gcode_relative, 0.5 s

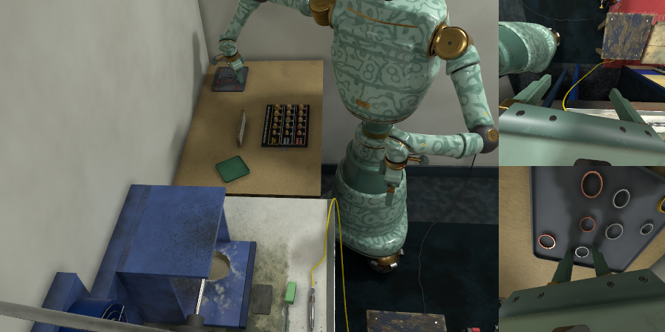R 95 -682 18, -14 7 -99, -46 -89 0, 34. L 415 262 139, 0 0 -100, 93 37 0, 110. Base. Camera 1426 642 1358, -49 -49 -72, -63 77 -10

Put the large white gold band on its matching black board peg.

T1 G91 G1 X-0.7 Y0.2 Z-0.6 A0.1 B0.0 C-0.1 S0.0
